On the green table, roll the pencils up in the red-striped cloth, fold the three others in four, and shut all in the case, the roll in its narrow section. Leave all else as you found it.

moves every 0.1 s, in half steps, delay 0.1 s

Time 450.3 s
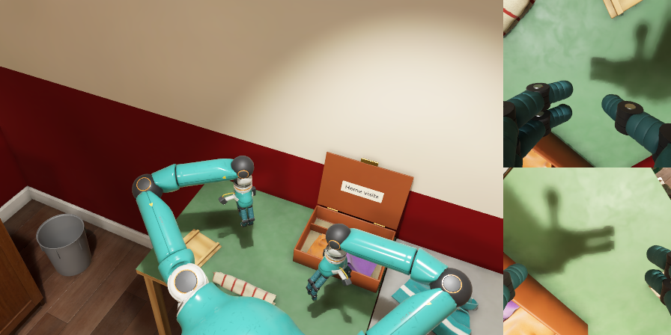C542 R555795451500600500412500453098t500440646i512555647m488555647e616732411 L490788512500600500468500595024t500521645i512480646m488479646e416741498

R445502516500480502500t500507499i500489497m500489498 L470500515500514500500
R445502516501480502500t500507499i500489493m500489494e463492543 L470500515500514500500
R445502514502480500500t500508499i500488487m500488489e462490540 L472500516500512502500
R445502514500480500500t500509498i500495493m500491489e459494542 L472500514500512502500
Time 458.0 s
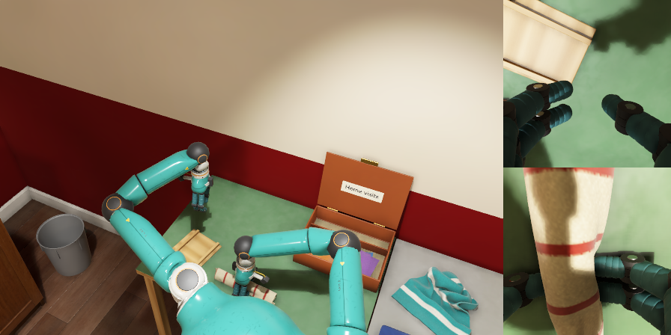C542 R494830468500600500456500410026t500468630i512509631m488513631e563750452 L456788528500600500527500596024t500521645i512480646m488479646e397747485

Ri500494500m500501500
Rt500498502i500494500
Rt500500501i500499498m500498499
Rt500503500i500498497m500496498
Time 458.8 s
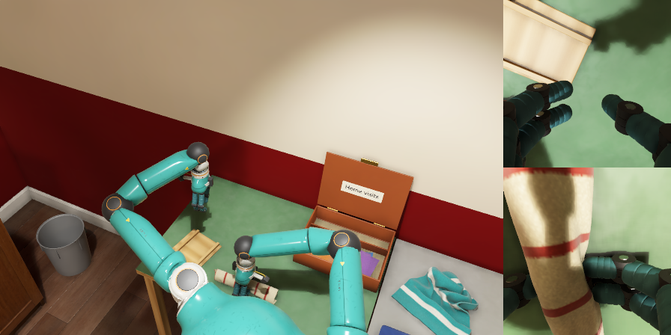C542 R494830468500600500456500410023t500468630i512504630m488510629e564750452 L456788528500600500527500596024t500521645i512480646m488479646e397747485

R500502500
hold
hold
hold
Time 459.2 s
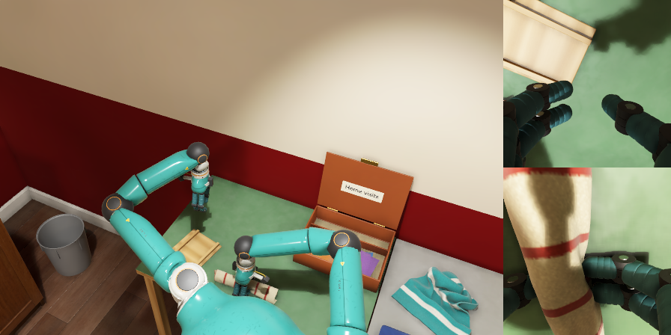C542 R494830468500600500456500410022t500468630i512504630m488510629e564750452 L456788528500600500527500596024t500521645i512480646m488479646e397747485

hold
hold
hold
hold
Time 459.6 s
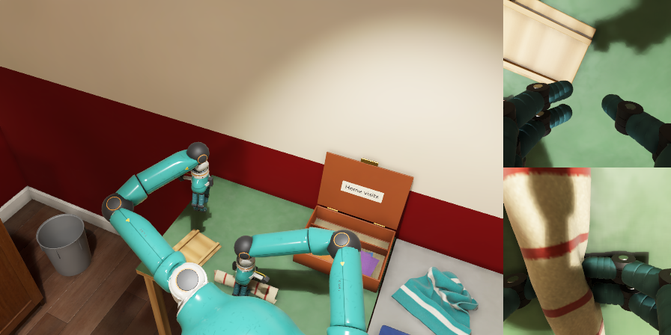C542 R494830468500600500456500410022t500468630i512504630m488510629e564750452 L456788528500600500527500596024t500521645i512480646m488479646e397747485

hold
hold
hold
hold
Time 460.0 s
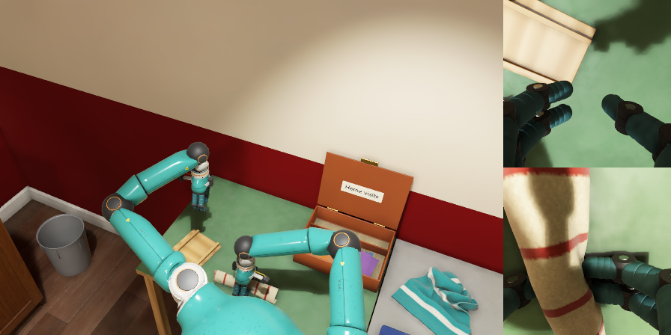C542 R494830468500600500456500410022t500468630i512504630m488510629e564750452 L456788528500600500527500596024t500521645i512480646m488479646e397747485

hold
hold
hold
hold
hold
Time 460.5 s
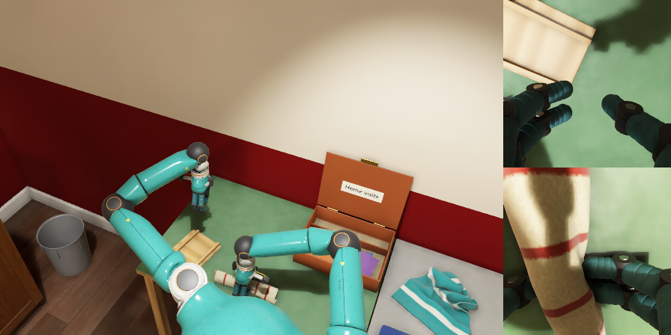C542 R494830468500600500456500410022t500468630i512504630m488510629e564750452 L456788528500600500527500596024t500521645i512480646m488479646e397747485

hold
hold
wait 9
R500500500
hold
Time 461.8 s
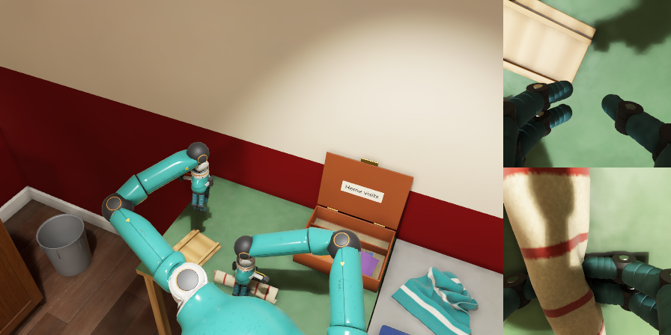C542 R494830468500600500456500410022t500468630i512504630m488510629e564750452 L456788528500600500527500596024t500521645i512480646m488479646e397747485

R500498500
hold
R500498500
R500498500
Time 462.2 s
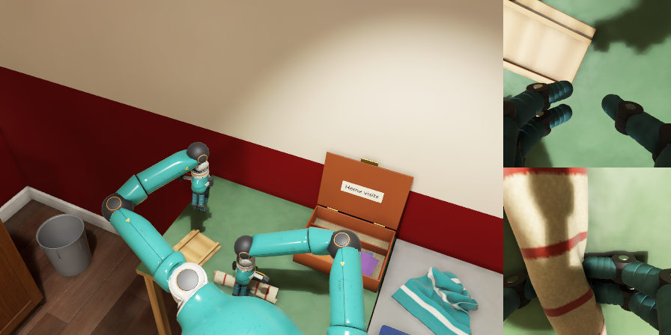C542 R494829468500600500456500410022t500468631i512504630m488510629e564750452 L456788528500600500527500596024t500521645i512480646m488479646e397747485

R500496500
hold
R498496500
R498494500
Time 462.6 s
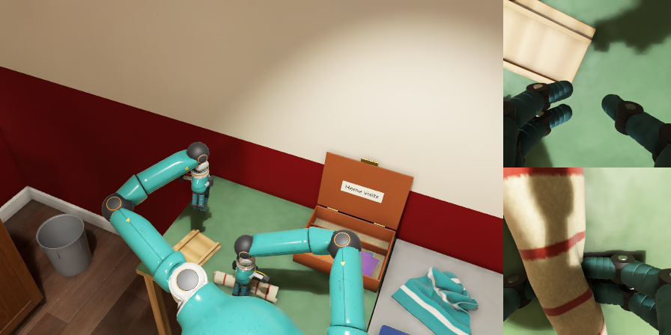C542 R494829468500600500456500410021t500468631i512503629m488510629e564750452 L456788528500600500527500596024t500521645i512480646m488479646e397747485

R500494500
R500492502
R500488500
R500486500
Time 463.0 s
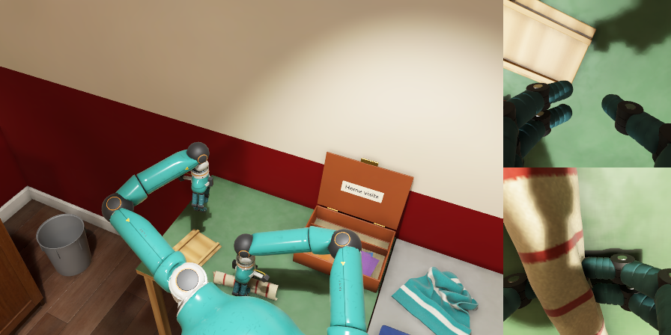C542 R494827468500600500456500410021t500469631i512503629m488510629e564749452 L456788528500600500527500596024t500521645i512480646m488479646e397747485

R500484500
R500482500
R500480500
R500478500
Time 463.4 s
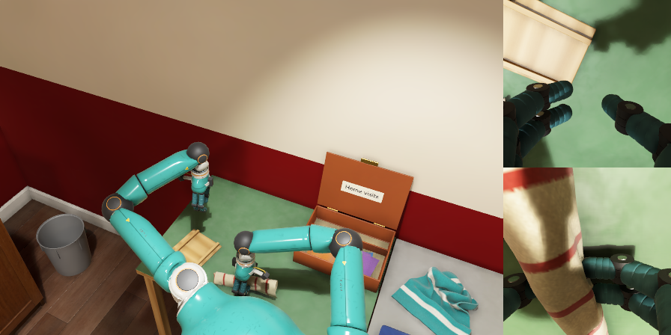C542 R494823468500600500456500410021t500469631i512503629m488510629e564747451 L456788528500600500527500596024t500521645i512480646m488479646e397747485

R500476502
R501476502
R502478500
R500480500
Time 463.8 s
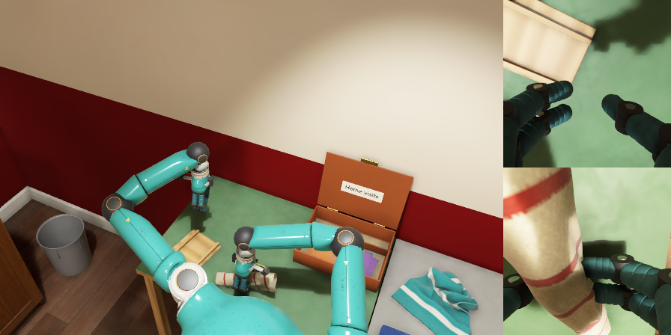C542 R494818468500600500456500410021t500469631i512503629m488510629e565745450 L456788528500600500527500596024t500521645i512480646m488479646e397747485

R498482500
R500486500e499486496
R500490500
R500494500
